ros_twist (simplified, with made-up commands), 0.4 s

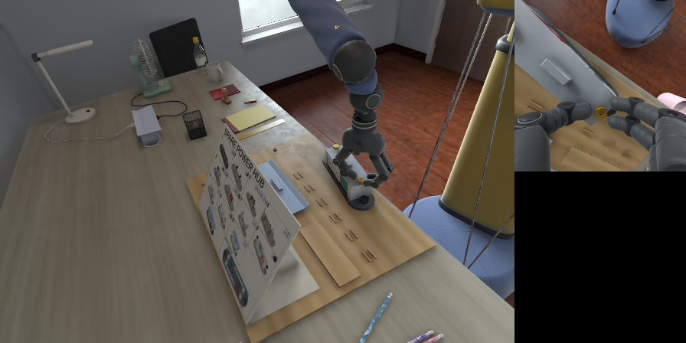R 615 -177 82, 0 6 -100, -27 96 5, 24, tips 0 -24 158, 15 23 160, -15 22 160. Camera 1191 188 707, -41 -64 -65, -77 62 -13

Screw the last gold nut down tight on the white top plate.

twist: {linear: {x: 0.008, y: -0.004, z: 0.002}, angular: {x: 0.00, y: 0.00, z: 1.83}}
gripper: {position: 0.024}
thumb: {thumb_x: 0.000, thumb_y: 0.000, thumb_z: 0.000}
index: {index_x: 0.000, index_y: 0.000, index_z: 0.000}
middle: {middle_x: 0.000, middle_y: 0.000, middle_z: 0.000}
